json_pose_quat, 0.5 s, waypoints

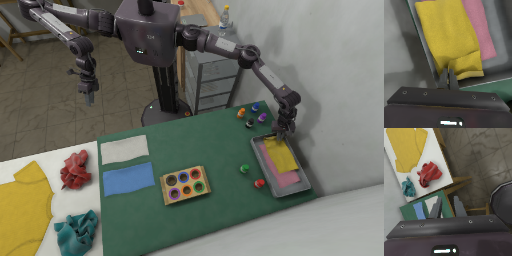R 433 -244 161, 49 -9 -87, -87 -11 -48, 28. L 375 802 34, 22 22 -95, 2 -97 -22, 3. Base. Camera 911 362 996, -46 -6 -89, -18 98 3
{"right": {"position": [0.433, -0.244, 0.161], "rotation": [0.139, -0.712, 0.652, -0.219], "gripper": 0.028}, "left": {"position": [0.375, 0.802, 0.034], "rotation": [0.112, -0.988, 0.001, -0.109], "gripper": 0.003}, "base": [0.000, 0.000, 0.000]}

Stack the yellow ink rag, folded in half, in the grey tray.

{"right": {"rotation": [0.142, -0.708, 0.655, -0.221]}, "left": {"position": [0.384, 0.802, 0.034], "rotation": [0.124, -0.985, 0.001, -0.119], "gripper": 0.000}}
